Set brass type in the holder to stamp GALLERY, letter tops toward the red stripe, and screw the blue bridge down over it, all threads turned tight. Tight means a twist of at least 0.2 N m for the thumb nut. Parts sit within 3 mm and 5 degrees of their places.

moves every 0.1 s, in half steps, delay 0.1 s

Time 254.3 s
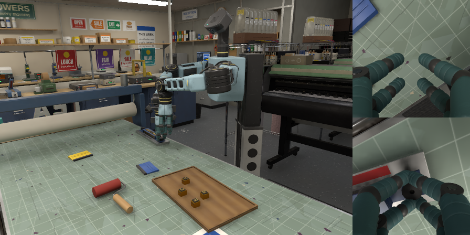C515 R474623587500600500525500403000t519494631i519501629m481508632r481501627e491539656 L485597540500600500510500600017t518516631i519483631m481484631r481516631e538532486

R501496503499508502500
R501496503499544502500i500474481m500464475e500494496
R501498503500580500500
R501498503500576500500
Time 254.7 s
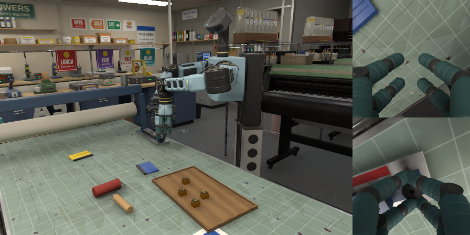C515 R474623587499600500518500402000t519493632i519500629m481509633r481502627e491538656 L485597540500600500510500600017t518516631i519483631m481484631r481516631e538532487

Ri500477483
hold
hold
hold
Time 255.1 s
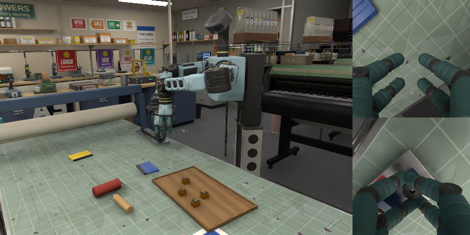C515 R474623587499600500486500401000t518491632i519497627m481509633r481502627e491538656 L485597540500600500510500600017t518516631i519483631m481484631r481516631e538531487

Rt500524487i500481487m500466478r500518488
Rt500511493i500496496m500482489r500503497
Rt500497497i500515502m500502496r500485503
Rt500492498i500522504m500509498r500479504
Ri500523505r500476505
Ri500526507r500472507
